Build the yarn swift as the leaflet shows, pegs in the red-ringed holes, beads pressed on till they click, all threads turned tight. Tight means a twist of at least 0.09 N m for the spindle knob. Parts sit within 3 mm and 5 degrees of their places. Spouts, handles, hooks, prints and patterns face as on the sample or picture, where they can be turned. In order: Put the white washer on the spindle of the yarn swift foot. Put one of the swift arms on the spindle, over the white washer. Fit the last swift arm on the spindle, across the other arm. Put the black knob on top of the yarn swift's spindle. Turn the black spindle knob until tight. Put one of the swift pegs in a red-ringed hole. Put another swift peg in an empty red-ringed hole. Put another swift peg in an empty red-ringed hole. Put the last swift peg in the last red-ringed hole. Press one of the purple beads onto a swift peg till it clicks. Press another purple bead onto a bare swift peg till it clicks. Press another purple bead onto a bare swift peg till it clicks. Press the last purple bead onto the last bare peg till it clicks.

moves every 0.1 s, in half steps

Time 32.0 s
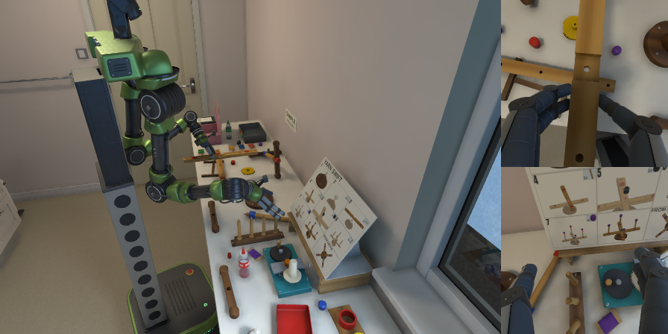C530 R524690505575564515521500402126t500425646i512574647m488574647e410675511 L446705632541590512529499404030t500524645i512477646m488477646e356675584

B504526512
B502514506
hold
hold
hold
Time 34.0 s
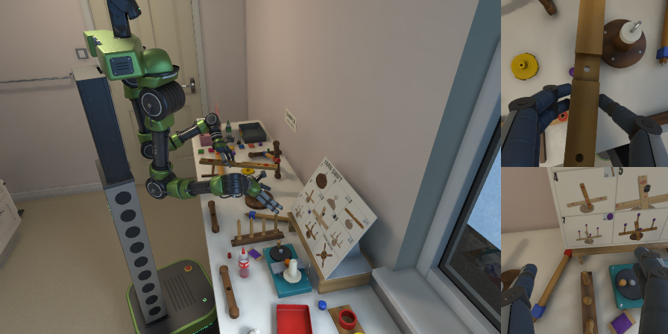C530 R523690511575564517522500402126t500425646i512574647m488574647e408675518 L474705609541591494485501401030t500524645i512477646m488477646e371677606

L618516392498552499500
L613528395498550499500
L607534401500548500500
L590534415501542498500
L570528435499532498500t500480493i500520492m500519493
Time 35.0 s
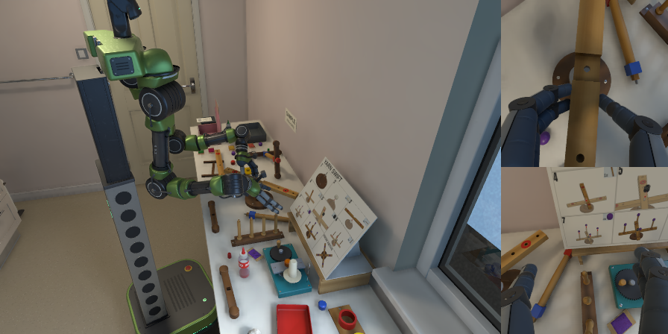C530 R523690511575564517522500402126t500425646i512574647m488574647e408675518 L501713584536591478447501415030t500524645i512477646m488477646e404671607

hold
hold
hold
L497498503
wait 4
L498500501
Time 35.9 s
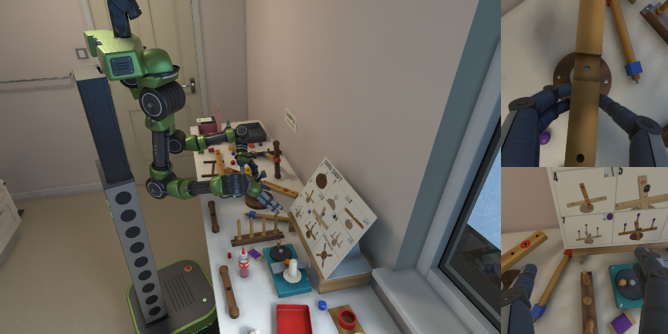C530 R523690511575564517522500402126t500425646i512574647m488574647e408675518 L501713585536591478447500415030t500524645i512477646m488477646e404671607

L496504505497500497500
L496506507497500495500
L495508509496500493500
L496510507
L496512505
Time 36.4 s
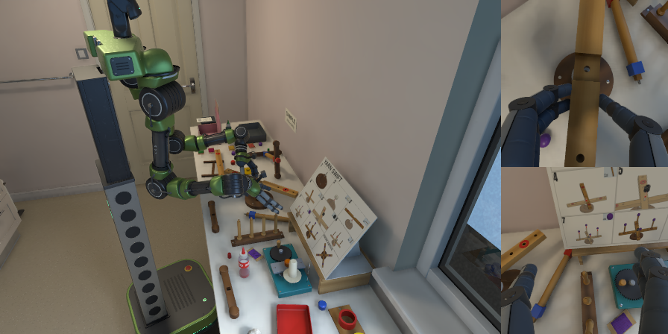C530 R523690511575564517522500402126t500425646i512574647m488574647e408675518 L501715586539589476447500415030t500524645i512477646m488477646e402671608

L498514501
L498514501
L496512501
L496508501
hold
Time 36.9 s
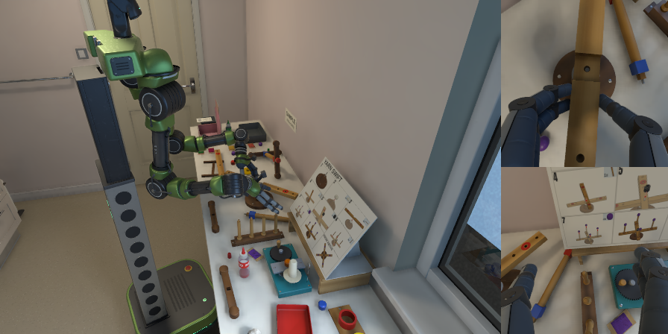C530 R523690511575564517522500402126t500425646i512574647m488574647e408675518 L500718586539589476447500415030t500524645i512477646m488477646e402672608

hold
L498498499
hold
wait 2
L498510499
L498522499
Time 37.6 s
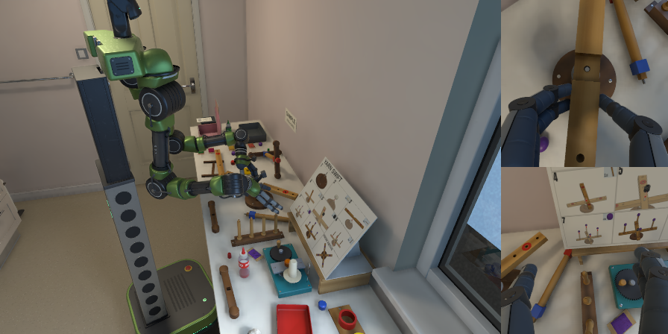C530 R523690511575564517522500402126t500425646i512574647m488574647e408675518 L501719586539589476447500415030t500524645i512477646m488477646e402672608

L496532501
L498532501
L496522501
L498510499
hold
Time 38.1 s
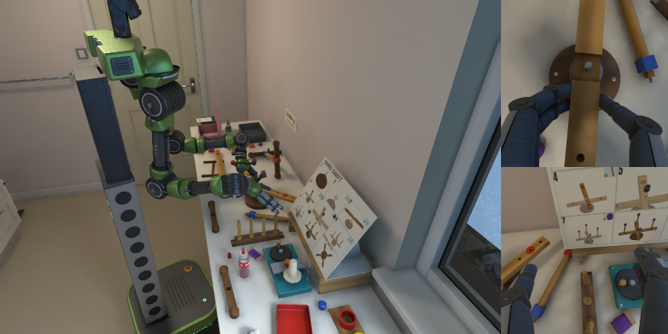C530 R523690511575564517522500402126t500425646i512574647m488574647e408675518 L501724586539589476447500415030t500524645i512477646m488477646e402672608

hold
hold
L498500501t500489497i500510497m500509498
Lt500501500i500501500m500501500
Lt500501500i500499500m500499500
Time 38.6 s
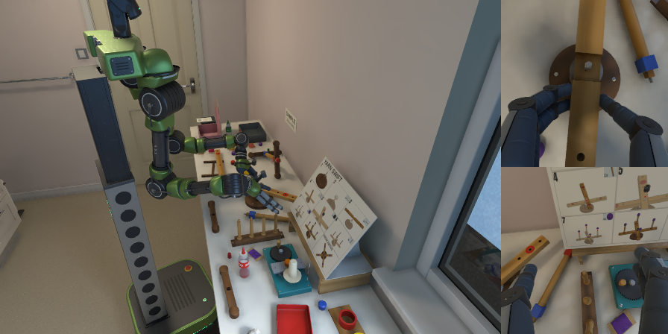C530 R523690511575564517522500402126t500425646i512574647m488574647e408675518 L501724586539589476447500415032t500526645i512476646m488477646e402672608

Lt500502500i500497500m500497500
Lt500503500i500496500m500496500
Lt500507500i500493500m500492500
hold
Li500495500
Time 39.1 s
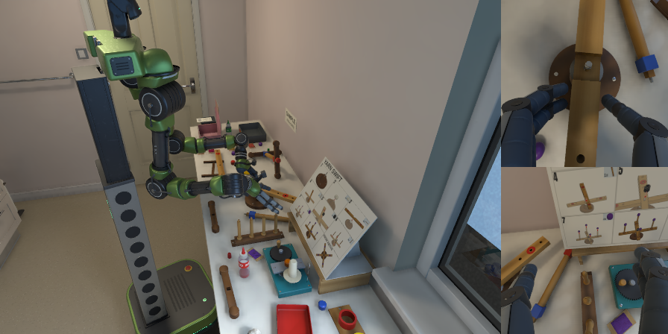C530 R523690511575564517522500402126t500425646i512574647m488574647e408675518 L501724586539589476447500415046t500533645i512470646m488469646e402672608

hold
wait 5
R489504524498494501500t500508500i500492500m500492500 L493474502
R481510551497486503500t500512500i500488500m500488500 L488448507
R469518587495474505500t500511500i500489500m500489500 L478434525501494498500
R460524611494466507500t500510499i500490499m500490499 L469434545499488496500
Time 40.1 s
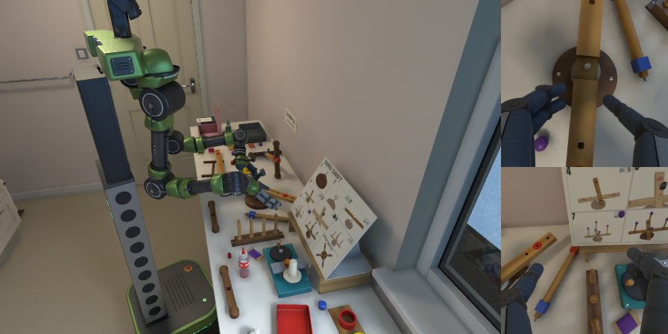C530 R521692518572566521528499404110t500436646i512563647m488563647e406675517 L499718587539589476448501415049t500533645i512468646m488468646e400672608

R452530632493460509500t500511500i500489500m500489500 L456442575498476493500
R450532642492458508500t500511500i500489500m500489500 L445446599496468491500
R448534645492456508500t500512500i500488500m500488500 L437448619495460488500
R448532645492456508500t500511500i500489500m500489500 L432448628496458486500
R450532646493456510500t500511500i500489500m500489500 L429450634496456484500
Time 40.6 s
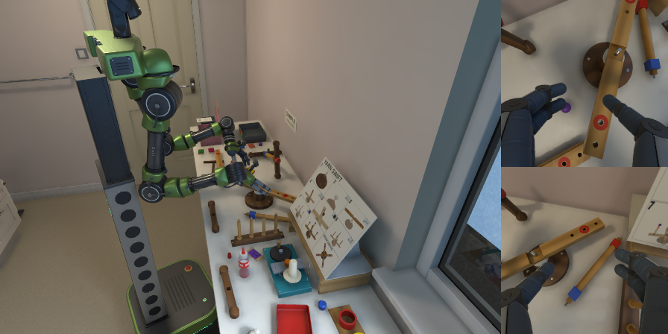C530 R511699547560571536555495417078t500452646i512547647m488547647e402674510 L489706608550585484468501405049t500533645i512468646m488468646e385676610

R450532648493456510500t500511500i500488500m500488500 L429450634496456484500
R450534648493456510500t500501500i500499500m500499500 L431450634498454485500
R450534648493454510500t500507499i500494499m500494499 L431450632500454485500
R452534648491454510500t500503500i500497500m500497500 L431450632501454484500
R452534648491454510500t500505500i500495500m500495500 L431450634502454484500
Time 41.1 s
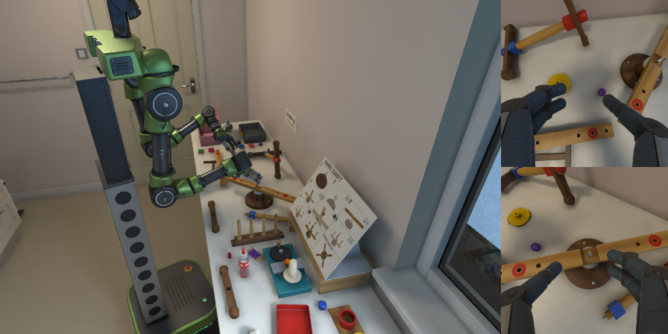C530 R500706578541578547579496439058t500462645i512537646m488537646e414676505 L475696637562579501500501400049t500533645i512468646m488468646e372677607

R452532648491456510500t500505500i500496500m500496500 L431450634502454484500
R450532648493456510500t500515497i500489498m500489498 L431450634504454485500
R448532647493456510500t500505499i500496499m500496499 L431450632504456485500
R444534646492454508500t500497500i500501500m500501500 L431450632506456485500
R432534639490452507500 L434450629506456485500
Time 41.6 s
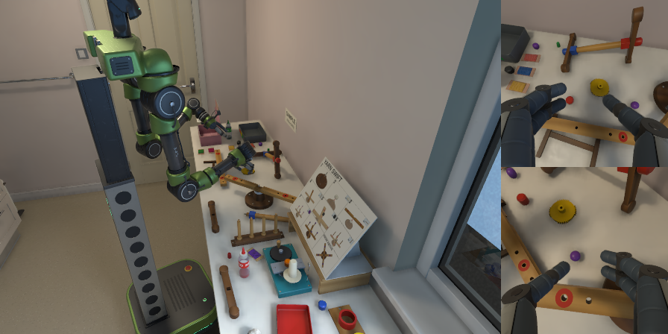C530 R490714609520583552594498467043t500470644i512530646m488530646e432677516 L461685665567571523532501405049t500533645i512468646m488468646e369677605

R416536628488452505500t500495501 L436454623506458487500
R401536615488450505500 L445460605505464489500
R391536606489450503500 L456468581505470491500
R388534601487452501500 L472478548
R390534594487454501500 L485488523503490497500
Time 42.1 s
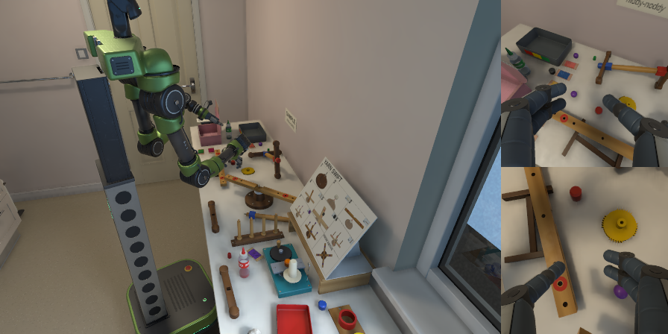C530 R469722634500588547600499501051t500465645i512533646m488533646e441673535 L450678687564565541554500416049t500533645i512468646m488468646e371677608

R405528579489460501500
R425522560491468502500
R454512537496480501500
hold
R493500502
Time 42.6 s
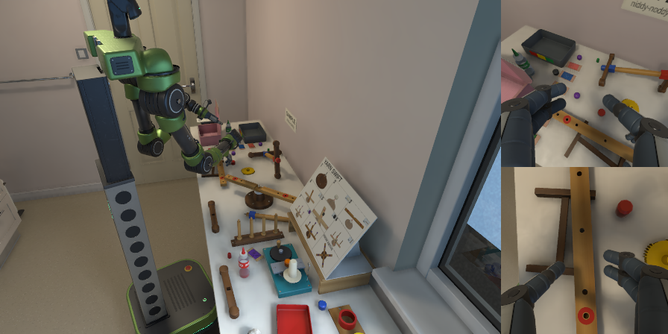C530 R455727647491591541597500522051t500465645i512533646m488533646e443668549 L450677688564564542555500417049t500533645i512468646m488468646e371677608

hold
hold
hold
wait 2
L502498494
hold
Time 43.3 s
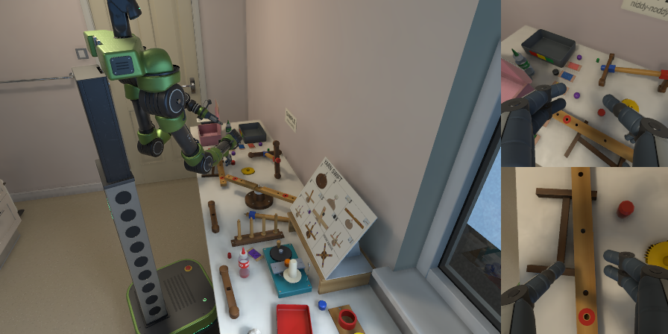C530 R455727647490591541597500522051t500465645i512533646m488533646e443668549 L450677688564564542555500417049t500533645i512468646m488468646e371677608

hold
hold
L499498498
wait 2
R497518503500504500500
R495536509500508500500
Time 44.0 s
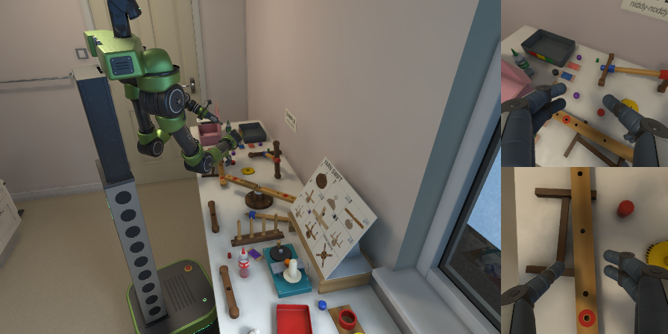C530 R455728647491591541598500521051t500465645i512533646m488533646e443667549 L450677687564564542555500417049t500533645i512468646m488468646e371677608

R494550515
R493552517502506501500
R494546515
R497536512
R498520506
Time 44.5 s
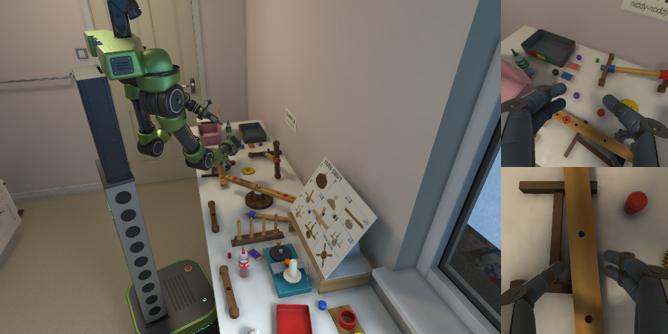C530 R454738651492591542598500518051t500465645i512533646m488533646e443665553 L450677688564564542555500417049t500533645i512468646m488468646e371677608

hold
hold
hold
Rt500504500i500496500m500496500
Rt500505500
Rt500505500i500496500m500496500
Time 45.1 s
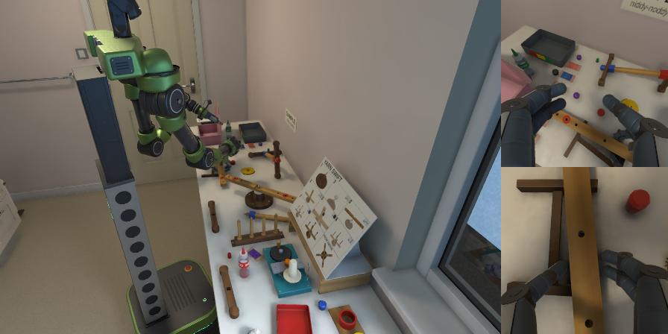C530 R454739651492590542598500518045t500468645i512531646m488531646e444665554 L450677687564564542555500417049t500533645i512468646m488468646e371677608

Rt500505500i500496500m500496500
Rt500505500i500496500m500496500
Rt500505500i500496500m500496500
Rt500505500i500496500m500496500
Rt500505500i500496500m500496500
Rt500499500i500496500m500496500
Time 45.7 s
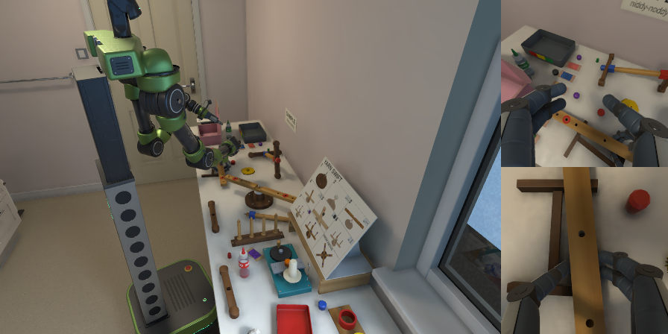C530 R454739651492590542598500518033t500474646i512525647m488525647e444665554 L450677687564564542555500417049t500533645i512468646m488468646e371677608

Rt500504499i500498500m500497500
Rt500514495i500491497m500491497
Rt500523491i500485495m500485495
R499496498t500524490i500483494m500483494
R499486498i500482494m500482494
R499474498
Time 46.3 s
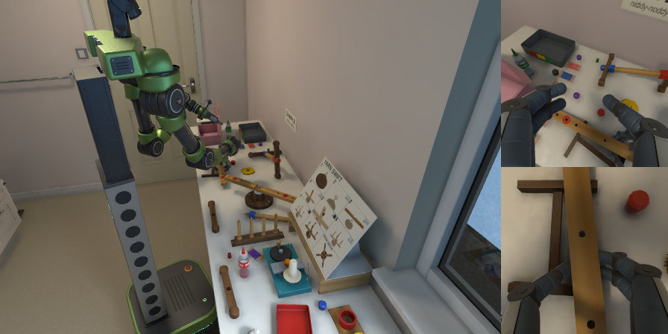C530 R453738651492591542598500518030t500477644i512524646m488524646e443665554 L450677688564564542555500417049t500533645i512468646m488468646e371677608

R499458498
R501444498
R499424498
R501404496
R509384484500504500500
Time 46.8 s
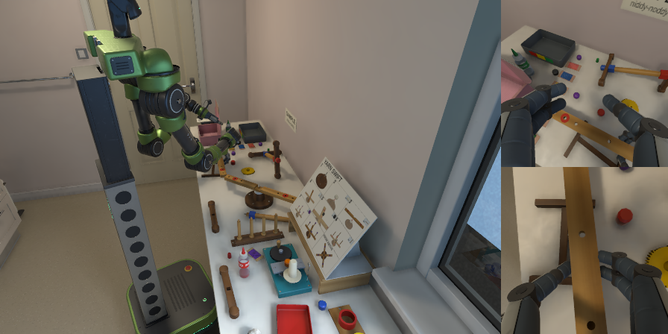C530 R454724651492591542598500518030t500477644i512524646m488524646e442666551 L450677687564564542555500417049t500533645i512468646m488468646e371677608

R520378466500508500500
R540404430500516500500
R560438398500526500500
R573472375500532500500
R579488367500534500500
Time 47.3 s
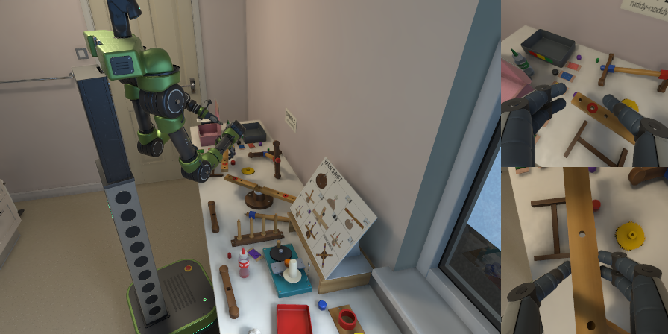C530 R464708634499591542600500503030t500477644i512524646m488524646e441672539 L450677687564564542555500417049t500533645i512468646m488468646e371677608

R580496365500534500500
R579498367500534500500
R578498370500534500500
R575500376501534498500
R563500393501528498500t500521492
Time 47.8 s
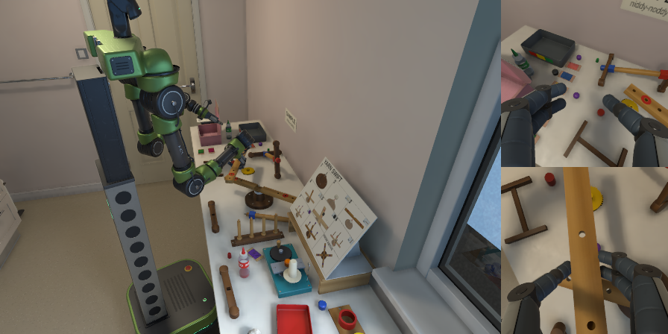C530 R481708607509591541598500479030t500477644i512524646m488524646e435676521 L450677687564564542555500417049t500533645i512468646m488468646e371677608

R549500416501522498500
R531500449500514500500
hold
R505500491
hold
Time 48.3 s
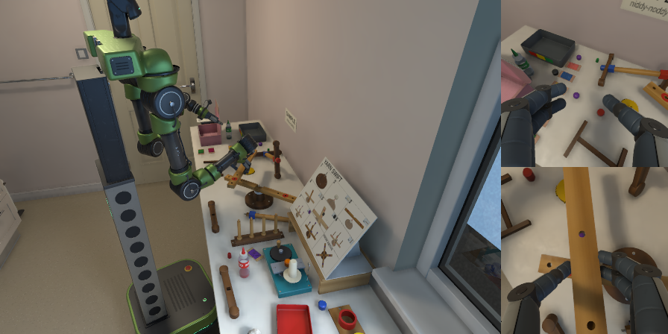C530 R487708599512591541596500471030t500477644i512524646m488524646e433677516 L450677687564564542555500417049t500533645i512468646m488468646e371677608

hold
hold
R499494498 L497494497
R499482498e500484500 L499482498e500484500
R499464498e500466500 L499464498e500466500
R498446499e500450500 L499446498e501450502
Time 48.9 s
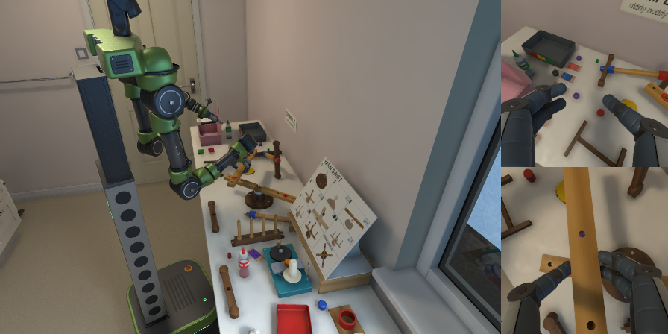C530 R487706599512591540596500471030t500477644i512524646m488524646e433675516 L450675687564564542555500417049t500533645i512468646m488468646e371675608

R499434498e501446502 L499434498e503446505
R499434498e501446502 L499434498e503446505
R499436498e502446501 L499438498e501446504
R498444499e500446500 L499444498e500446500
R498446499e500446500 L499446498e500446500
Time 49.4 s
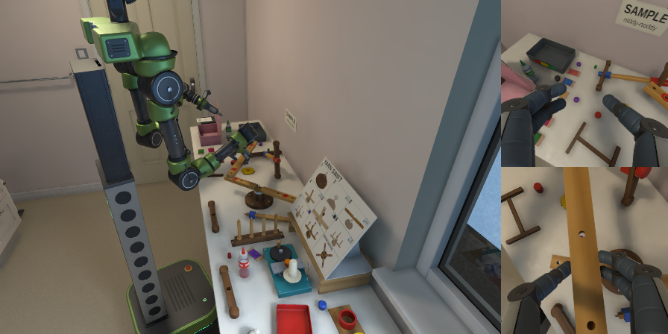C530 R486693599512591540596500471030t500477644i512524646m488524646e433664516 L450662687564564542555500417049t500533645i512468646m488468646e371664608

R499450498e500446500 L499450498e499446498
R499460498e499448498 L498460499e497448495
R499476498
hold
hold
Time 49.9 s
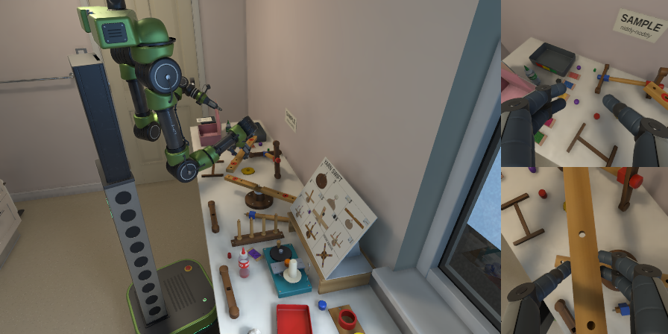C530 R486686599512591540596500471030t500477644i512524646m488524646e432655516 L450655687564564542555500417049t500533645i512468646m488468646e371655608

hold
R499508475501504498500 L499496498
R498524448501508498500
R498546412500514500500
R501560388502518501500
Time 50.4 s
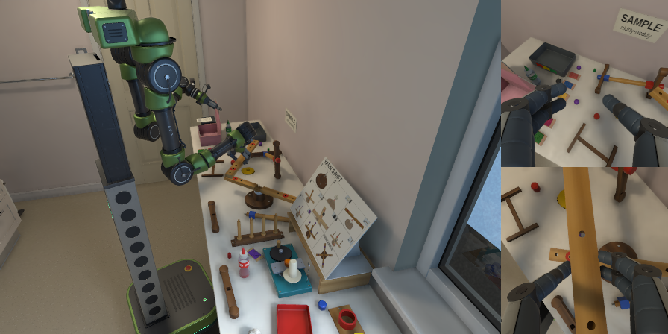C530 R487691590514591540594500466030t500477644i512524646m488524646e428655512 L450655687564564542555500417049t500533645i512468646m488468646e371655608

R505574373502522501500
R516580371501524498500
R544582402501524498500
R576578443498522499500
R590564482498518499500
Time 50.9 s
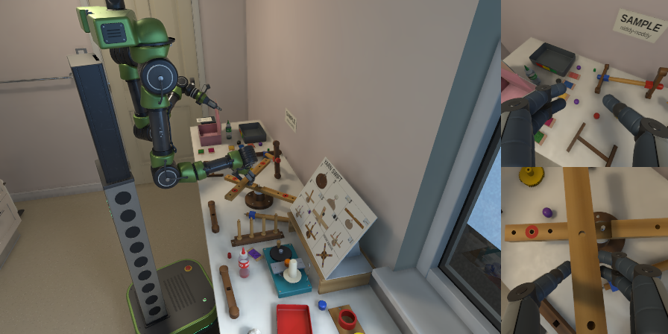C530 R495708570520590538587501451030t500477644i512524646m488524646e418655507 L450655687564564542555500417049t500533645i512468646m488468646e371655608

R582546503498514499500 L500500500
R554526507
hold
R506500500501502498500
Rt500520493i500481493
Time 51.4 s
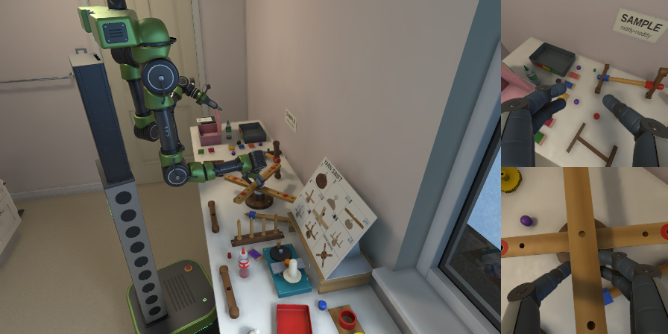C530 R504713571522591536585500447030t500477644i512524646m488524646e426655511 L450655687564564542555500417049t500533645i512468646m488468646e371655608

hold
hold
R498502499
R498506499502500499500
R496510499503500497500
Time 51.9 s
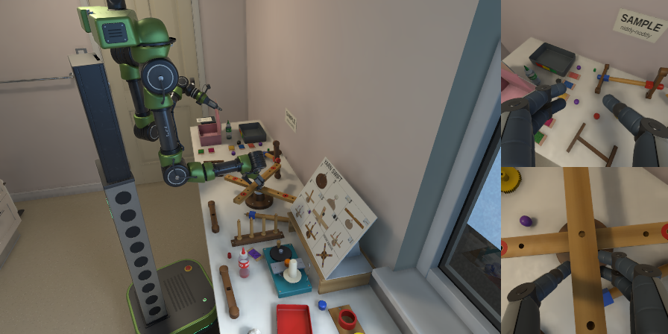C530 R504714571523590536585500447030t500477645i512524646m488524646e426655511 L450655687564564542555500417049t500533645i512468646m488468646e371655608

R496512499503502497500
R496512499503502497500
R496512499503502497500
R496512499503500497500
R498512499503500497500
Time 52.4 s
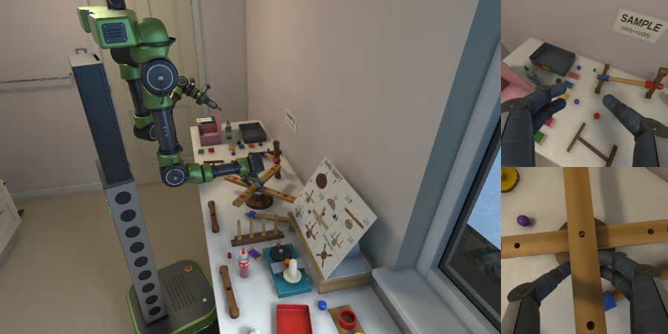C530 R504717571525589538584499446030t500477645i512524646m488524646e425655510 L450655687564564542555500417049t500533645i512468646m488468646e371655608

R498512499
R498512499
R498512499
R498512499
R498510499
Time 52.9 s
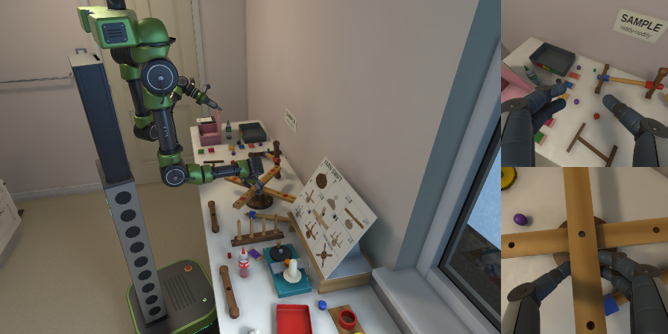C530 R504720571526589538584499446030t500477645i512524646m488524646e425655510 L450655687564564542555500417049t500533645i512468646m488468646e371655608

hold
hold
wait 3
R499500498
R499502498502500501500
R499506498
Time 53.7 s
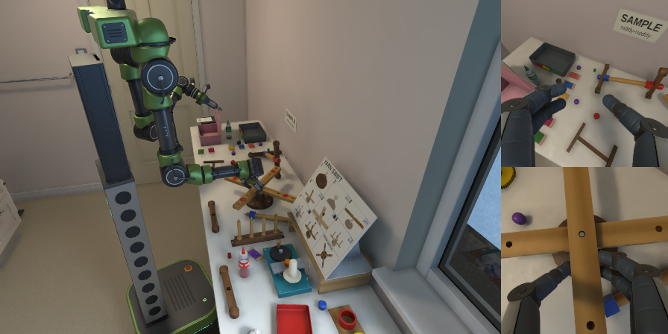C530 R504721571525589538584499446030t500477645i512524646m488524646e425655510 L450655687564564542555500417049t500533645i512468646m488468646e371655608

R498510499
R498512499
R498514499
R499512498
R499512498
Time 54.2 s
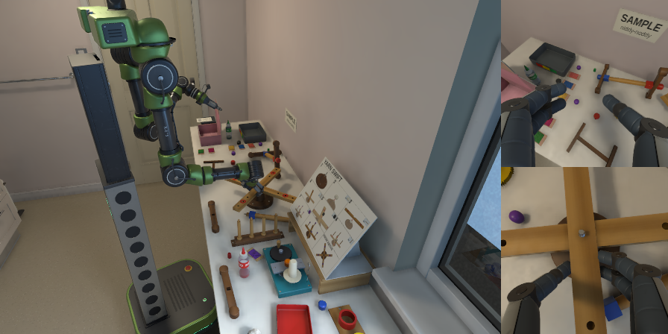C530 R504723571525589539584500446030t500477645i512524646m488524646e426655510 L450655687564564542555500417049t500533645i512468646m488468646e371655608

hold
hold
hold
R498502499t500514496i500487496m500487496
Rt500504499i500496499m500496499
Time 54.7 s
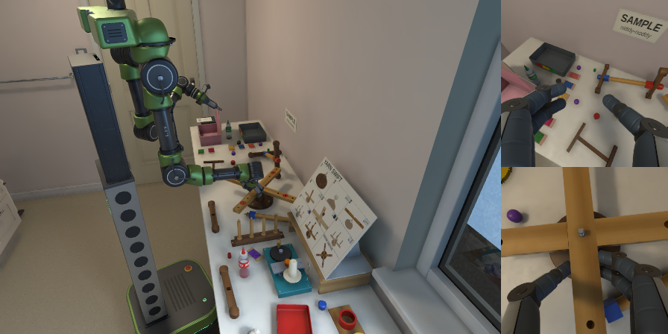C530 R504724571525589539584499446030t500477645i512524646m488524646e426655510 L450655687564564542555500417049t500533645i512468646m488468646e371655608

Rt500499500i500501500m500501500
Rt500498500i500502500m500502500
Rt500497500i500503500m500503500
R498500499t500495500i500504500m500504500
Rt500493500i500506500m500506500
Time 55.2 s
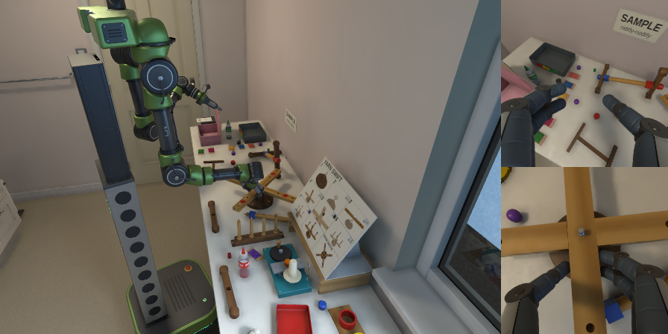C530 R504725571525589539584500446037t500473645i512527646m488527646e426655510 L450655687564564542555500417049t500533645i512468646m488468646e371655608

hold
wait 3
Rt500499501
hold
hold
R497476495 Lt500496500i500505500m500505500
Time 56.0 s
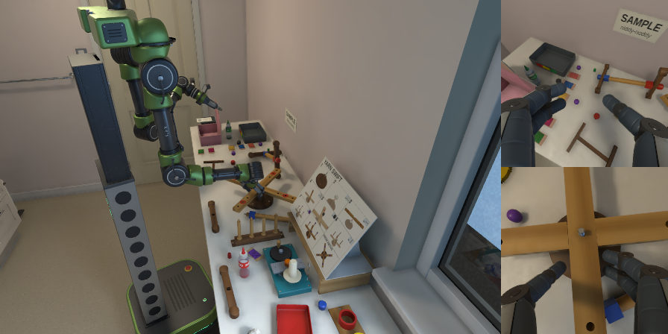C530 R504725571525589539584500446048t500466646i512532646m488532646e426655510 L450655687564564542555500417049t500533645i512468646m488468646e371655608

R494452490
R496430484505504497500 Lt500496500
R500422477510508493500 Lt500496500
R506418471518516486500 Lt500489498i500507499m500508499
R514416465527522479500 Lt500497500i500502500m500502500
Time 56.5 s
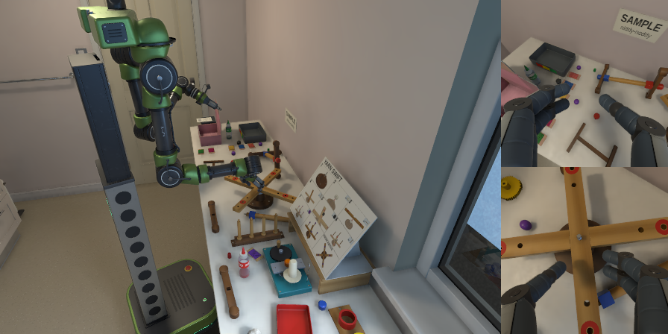C530 R504712568530586542582499443049t500466646i512532646m488532646e420655509 L450655687564564542555500417036t500527645i512473646m488473646e371655608

R519416462532528474500 Lt500501500i500500501m500499500
R522416460535530471500 Lt500505501
R518426466530526473500
R514442473525522478500 Li500499500
R509464482
